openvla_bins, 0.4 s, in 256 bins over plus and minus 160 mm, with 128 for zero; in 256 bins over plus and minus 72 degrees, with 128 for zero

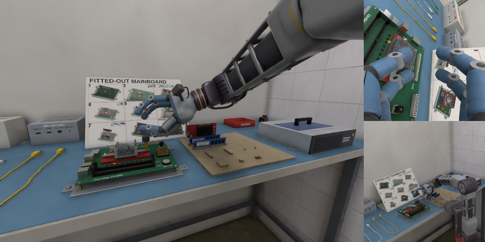R -105 1 409, -93 37 7, -32 -87 39, 32, tips 18 -24 147, 18 24 147, -18 24 146, -18 -25 146. Base. Head -19 12. Camera 214, 0 -98 -21

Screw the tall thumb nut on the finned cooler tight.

126 128 128 174 105 103 64 128 128 128 128 128 128 128 128 128 128 128 128 128 128 128 128 128
